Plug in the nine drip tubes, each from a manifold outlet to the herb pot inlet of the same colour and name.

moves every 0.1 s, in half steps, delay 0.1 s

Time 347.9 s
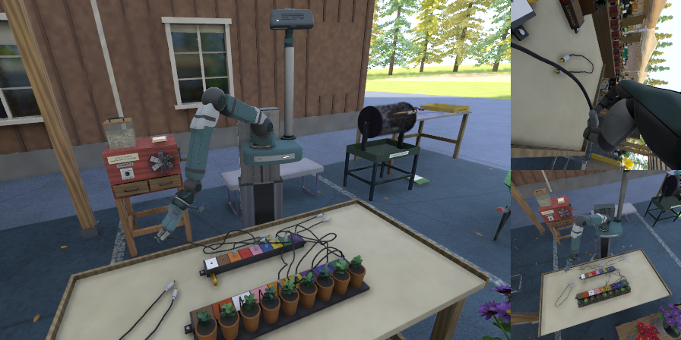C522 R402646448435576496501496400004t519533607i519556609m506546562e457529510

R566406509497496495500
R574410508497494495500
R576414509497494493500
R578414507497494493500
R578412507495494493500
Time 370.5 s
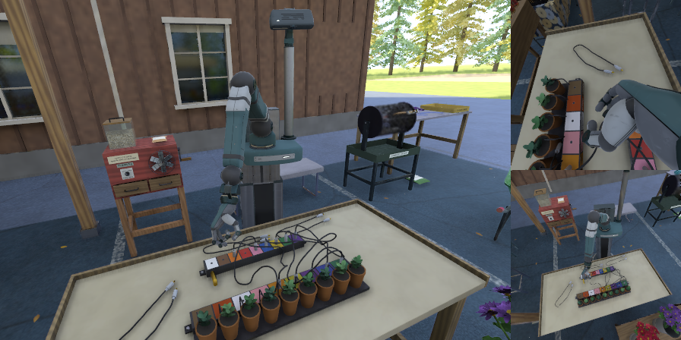C522 R475638421547567443416553493012t518528607i517566608m506544573e487516503

R567520480515438525500
R567520478516438523500
R569526479514440521500
R567534482511446518500
R562550488506458513500
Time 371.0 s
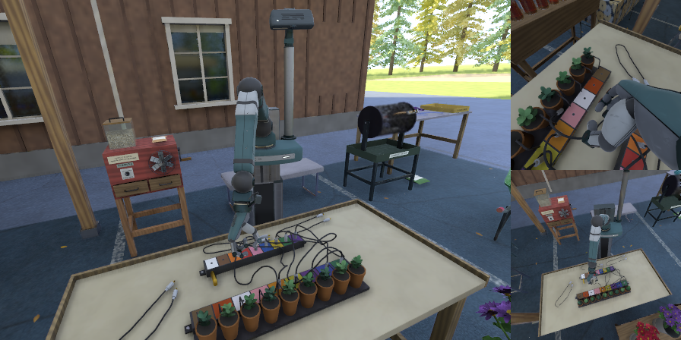C522 R492644417552584483421539452011t518528607i517565608m506543574e494521498

R553560492503474507500
R542558496502486502500
R531548498500494500500
R520534500
R512520500498498500500
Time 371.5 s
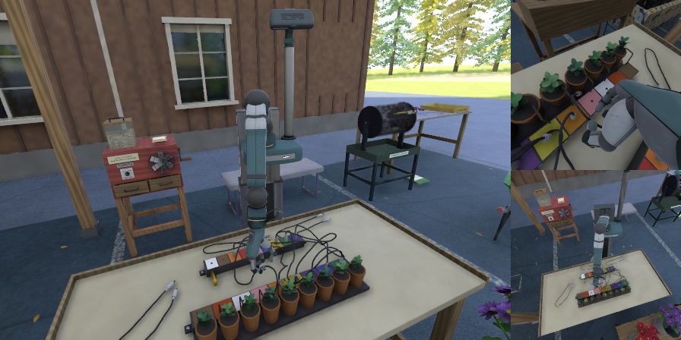C522 R504658416548587498432536437011t518528607i517565608m506543574e500532491

hold
R502502500
R500500500
hold
Rt500505500i501495500
hold
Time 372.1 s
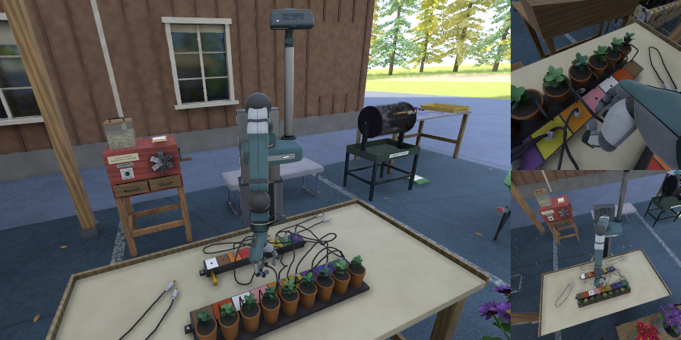C522 R506661416549587497432536436011t518528607i517565608m506543574e500534490

Ri501495500
Ri500495500
Rt500502500i500495500
Ri500495500
Rt500503500i501495500
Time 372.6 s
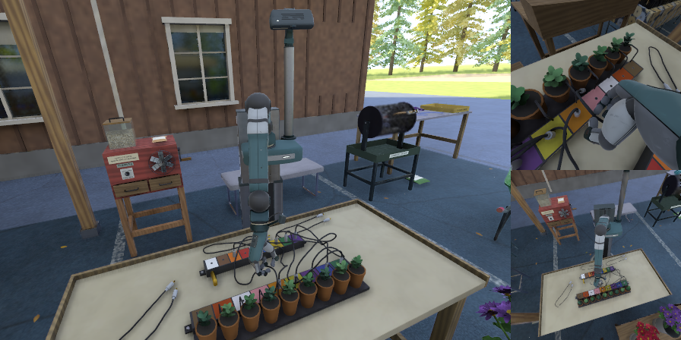C522 R506661416549587497432536436002t518534607i518557608m506543574e500534490

Rt500503500i501495500
Rt500503500
Rt500504500i501495499
Rt500504499i501494498
Rt500505499
Rt500504497i500496497
Rt501508495i501493494m500500497
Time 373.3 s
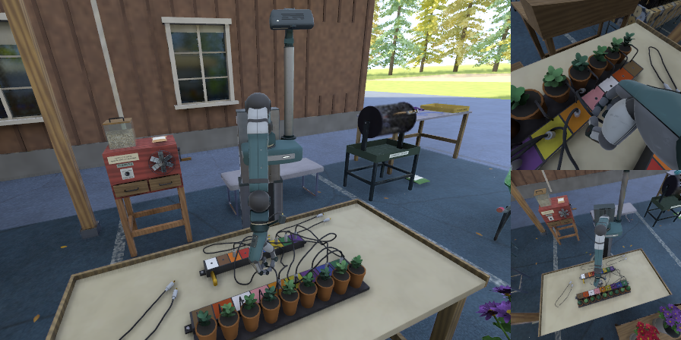C522 R506661416549587497432536436000t518536608i520552609m506543574e500534490

Rt501511494i502490493
Rm500500497
Rm500500497
Rm500500497
Rm500500497
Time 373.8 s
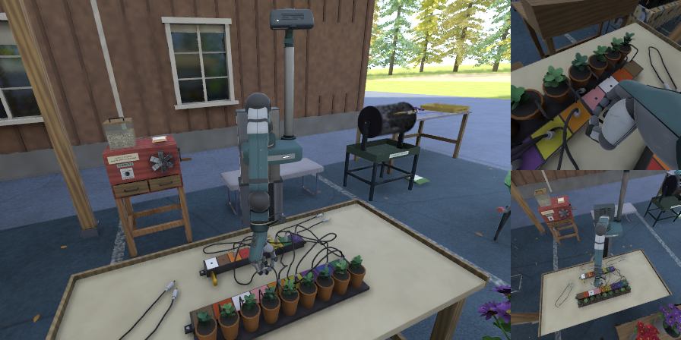C522 R506661416549587497432536436000t518537607i519552609m507543570e500534490

Rm500500497
Rm500500497
Rm500500497
R500498500m500500497
R498490502
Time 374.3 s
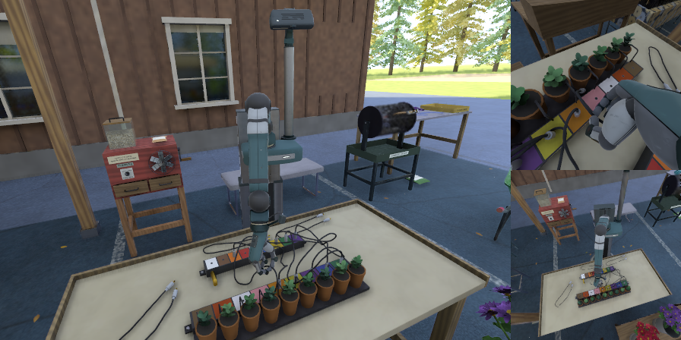C522 R506661416549587497432536436000t518537607i519552609m507543566e500534490

R497480504m500501498
R495464505500502500500
R492452509m500501499
R490444508m500501499
R492446509502502500500
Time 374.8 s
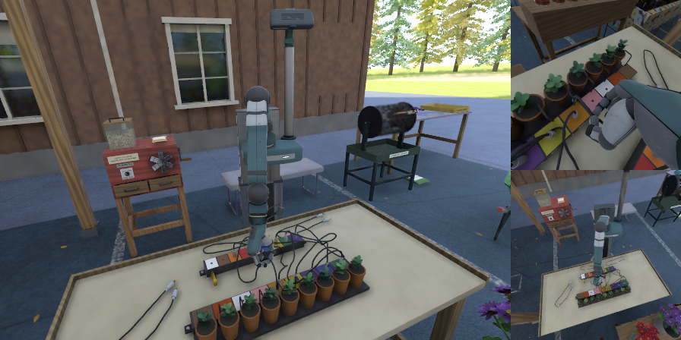C522 R504652417549587497432535436000t518537607i519552609m507545563e500529493

R495456507
R495470505
R498486502
R500494500
hold
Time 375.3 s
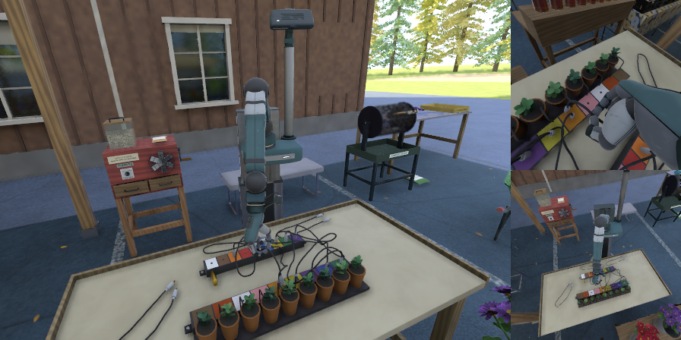C522 R503644418549587497431536437000t518537607i519552609m507545562e499521498

hold
hold
hold
hold
hold
